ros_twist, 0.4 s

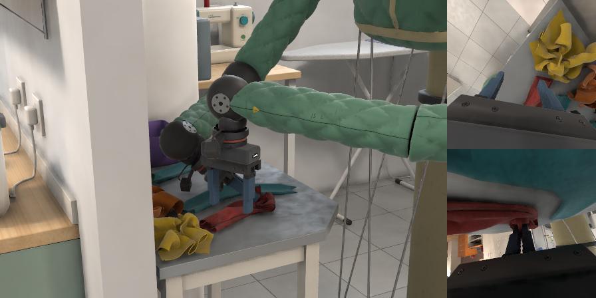R 548 56 32, -70 36 -62, -45 -89 0, 6. L 671 193 86, 0 0 -100, 47 -88 0, 70. Base. Camera 1179 1256 560, -40 -87 -30, -90 43 -2

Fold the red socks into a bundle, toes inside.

right_twist: {linear: {x: 0.021, y: -0.008, z: -0.003}, angular: {x: 0.00, y: 0.00, z: 0.00}}
right_gripper: {position: 0.004}
left_twist: {linear: {x: 0.000, y: 0.000, z: 0.000}, angular: {x: 0.00, y: 0.00, z: 0.00}}
left_gripper: {position: 0.070}
cmd_vel: {linear: {x: 0.000, y: 0.000}, angular: {z: 0.000}}
